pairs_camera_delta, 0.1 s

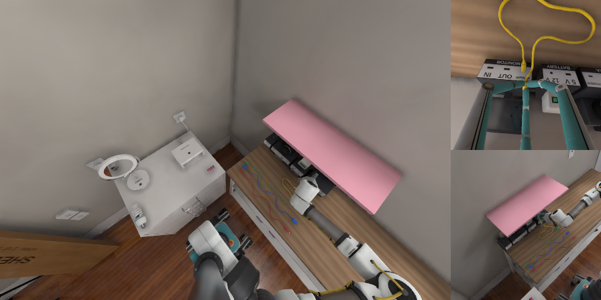R 526 185 935, 52 1 85, -31 -93 20, 8, tips 0 -9 199, 6 5 199, -12 7 200. Base. Camera 1760, -1 -47 -88

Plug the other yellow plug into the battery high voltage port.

position x=+0 y=+1 z=+2 grip=-8 thumb thumb_x=+0 thumb_y=+4 thumb_z=-1 index index_x=-4 index_y=-6 index_z=-2 middle middle_x=+0 middle_y=+0 middle_z=+0 | base forward=+0 left=+0 turn_left=+0.0
